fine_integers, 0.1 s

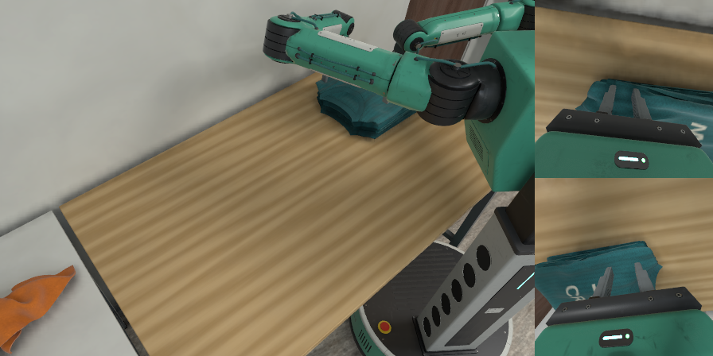R 398 224 149, 0 1 -100, -59 81 1, 40. L 601 382 79, 5 4 -100, 54 -84 0, 30. Base. Camera -613 675 989, 64 -4 -77, -6 -100 0
39793,22377,14872,9720,-29861,-140,4021,60113,38243,7895,-29926,-8839,-938,3020,0,0,0

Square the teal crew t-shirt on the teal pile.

39849,22418,14847,9716,-29854,-137,4021,60014,38149,7457,-29927,-8836,-887,3030,3,-3,-5
